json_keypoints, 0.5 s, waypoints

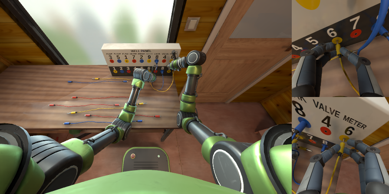R 715 -194 177, 82 3 -57, 28 -89 37, 10, tips 0 -8 146, 12 25 147, -12 13 147. L 712 -31 71, 83 2 -56, -23 -90 -38, 9, tips 0 7 145, 12 -24 146, -12 -14 148. Base. Head 0 56. Camera 103 -1 639, 56 0 -83, 0 -100 0
{"right": {"points": [616.3, -196.6, 244.4, 711.0, -180.3, 171.0, 719.5, -206.7, 182.0], "thumb": [0.0, -8.2, 145.6], "index": [11.5, 24.5, 146.8], "middle": [-11.5, 13.1, 147.5]}, "left": {"points": [612.6, -33.6, 138.3, 708.6, -44.0, 65.7, 715.4, -18.0, 76.7], "thumb": [0.0, 7.0, 145.3], "index": [11.5, -24.2, 146.3], "middle": [-11.5, -14.0, 147.9]}, "base": [0.0, 0.0, 0.000], "head": [0.001, 0.981]}

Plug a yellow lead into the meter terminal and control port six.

{"right": {"points": [615.7, -196.8, 242.6, 712.0, -184.8, 171.2, 717.6, -202.5, 178.6], "thumb": [0.0, -7.3, 145.2], "index": [11.5, 24.6, 146.7], "middle": [-11.5, 10.5, 146.4]}, "left": {"points": [612.9, -32.9, 136.6, 707.4, -49.2, 61.6, 717.1, -12.2, 77.2], "thumb": [0.0, 22.3, 145.3], "index": [11.5, -16.7, 146.3], "middle": [-11.5, -18.0, 145.9]}, "base": [0.2, 0.0, 0.000]}
